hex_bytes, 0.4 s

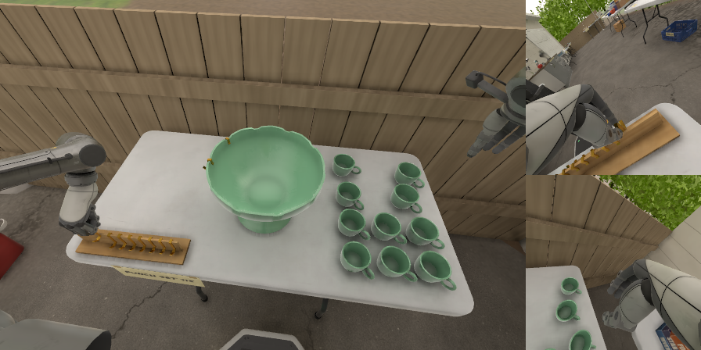R 493 379 397, -1 100 2, 84 0 54, 34, tips 14 25 134, 25 76 136, 6 76 136, -11 77 131. L -476 612 314, 0 100 1, 12 -1 99, 0, tips 17 -39 134, 17 -62 136, 7 -47 73, -11 -43 65. Base. Head 7 50. Camera 727, 0 77 64, 100 0 0

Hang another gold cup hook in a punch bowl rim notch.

800800800800800800AB18008008008008008008008008008008008006E19075697768555A5FFF8008008008008008008017FE7DD8007F17DC800800800800800
